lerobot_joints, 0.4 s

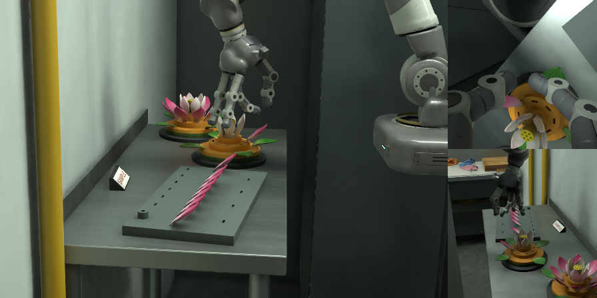R joints 9 16 7 108 -39 93 -59, 448 -68 182, -37 -15 -92, 75 53 -39, 13, tips 0 -19 176, 30 124 157, 0 17 179, -30 125 157. Torso joints 728. Base. Camera 497 1747 527, 2 -97 -25, -100 -3 2
{"j1.pos": 9.5, "j2.pos": 15.9, "j3.pos": 7.2, "j4.pos": 108.5, "j5.pos": -39.2, "j6.pos": 92.8, "j7.pos": -59.4, "grip.pos": 8, "thumb_x.pos": 0.0, "thumb_y.pos": -18.8, "thumb_z.pos": 176.2, "index_x.pos": 30.3, "index_y.pos": 124.1, "index_z.pos": 156.8, "middle_x.pos": 0.0, "middle_y.pos": 17.1, "middle_z.pos": 178.7, "ring_x.pos": -30.3, "ring_y.pos": 124.9, "ring_z.pos": 156.8, "t1.pos": 727.8, "forward.pos": 0.0, "left.pos": 0.0, "turn_left.pos": 0.0}

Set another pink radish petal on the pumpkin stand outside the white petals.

{"j1.pos": 4.9, "j2.pos": 11.8, "j3.pos": 14.0, "j4.pos": 117.1, "j5.pos": -47.2, "j6.pos": 79.4, "j7.pos": -80.4, "grip.pos": 8, "thumb_x.pos": 0.0, "thumb_y.pos": -18.2, "thumb_z.pos": 176.1, "index_x.pos": 30.3, "index_y.pos": 123.6, "index_z.pos": 157.4, "middle_x.pos": 0.0, "middle_y.pos": 16.8, "middle_z.pos": 178.7, "ring_x.pos": -30.3, "ring_y.pos": 124.9, "ring_z.pos": 157.0, "t1.pos": 727.8, "forward.pos": 0.0, "left.pos": 0.0, "turn_left.pos": 0.0}
